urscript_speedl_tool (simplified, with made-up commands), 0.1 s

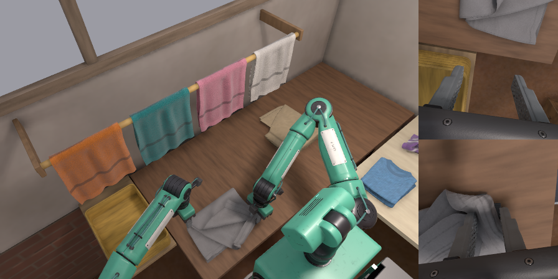R 154 1226 594, -10 99 -7, 60 0 -80, 28. L -137 1035 503, 0 100 0, 60 0 -80, 60. Base. Camera 1258, -3 76 65, 100 4 0

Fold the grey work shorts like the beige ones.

right: speedl(in_tool([0.000, 0.008, 0.007, -0.04, -0.01, 0.01]), a=5)
right: rq_move(189)
left: speedl(in_tool([0.000, 0.000, 0.000, 0.00, 0.00, 0.00]), a=5)
left: rq_move(116)
set_base([0.000, 0.000, 0.00])
